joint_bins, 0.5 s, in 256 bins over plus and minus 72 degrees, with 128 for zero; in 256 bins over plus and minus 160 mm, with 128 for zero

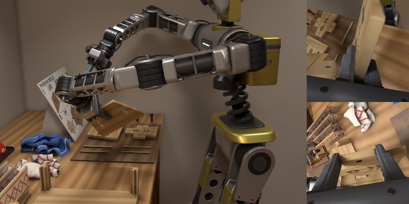R joints 114 55 -119 111 -98 42 96, 519 -180 1059, 51 33 -79, -41 -72 -56, 55. L joints 81 5 -100 40 143 -94 21, 456 -20 979, -62 -50 -61, -6 80 -59, 11. Torso joints 467. Base. Camera 524 1278 1388, -17 -95 -27, -98 17 0

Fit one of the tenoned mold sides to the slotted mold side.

128 127 128 129 124 128 129 103 127 125 128 123 128 126 129 0 128 128 128 128
